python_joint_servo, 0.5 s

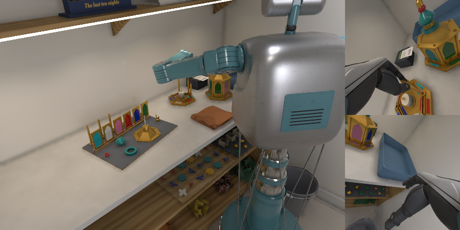R joints 10 25 -5 139 18 -102 23, 399 -253 142, 0 0 -100, 100 0 0, 96, tips 15 -12 123, 21 106 124, 4 106 125. L joints 63 60 -63 97 57 -53 27, 564 317 144, 5 -2 -100, -98 21 -5, 0, tips 16 -37 125, 16 -57 126, 7 -44 63. Torso joints 348. Base. Camera -878 512 733, 87 -4 -50, -8 -100 -6
right.servo_j([0.175, 0.444, -0.093, 2.425, 0.323, -1.773, 0.396])
right.gripper.move(0.096)
right.move_thumb(0.015, -0.012, 0.123)
right.move_index(0.021, 0.106, 0.124)
right.move_middle(0.004, 0.106, 0.125)
left.servo_j([1.095, 1.039, -1.106, 1.689, 1.001, -0.920, 0.471])
left.gripper.move(0.000)
left.move_thumb(0.016, -0.037, 0.125)
left.move_index(0.016, -0.057, 0.126)
left.move_middle(0.007, -0.044, 0.063)
torso.move(0.348)
base.move(0.000, 0.000, 0.000)

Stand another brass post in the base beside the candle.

left.servo_j([1.085, 1.038, -1.109, 1.695, 0.987, -0.914, 0.483])
left.move_thumb(0.017, -0.047, 0.121)
left.move_index(0.018, -0.046, 0.122)
left.move_middle(0.007, -0.045, 0.063)
